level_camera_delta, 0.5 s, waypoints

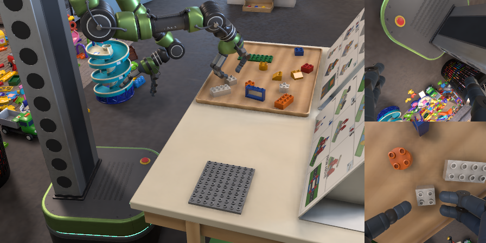R 124 690 1303, 0 100 0, -87 0 -49, 40, tips 0 -29 129, 12 28 131, -12 28 131. L -244 885 1594, -50 86 -3, -80 -48 -37, 126, tips 0 75 145, 12 -74 147, -12 -74 147. Base. Camera 1478, -3 56 83, 100 6 0

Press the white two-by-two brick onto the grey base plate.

R498517499499499500482t500510500i500490500m500490500 L500500500
